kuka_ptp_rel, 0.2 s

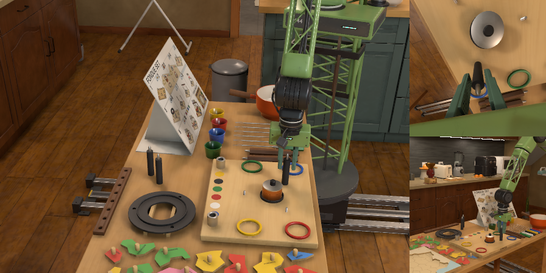R joints -10 63 92 0 26 -7, 920 153 76, 0 0 -100, 30 -96 0, 28. Torso joints 816. Base. Camera 2158 504 885, -78 -39 -49, -45 89 0

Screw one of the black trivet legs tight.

PTP_REL {A1 0.00, A2 0.03, A3 -0.09, A4 -0.08, A5 0.07, A6 -17.34}
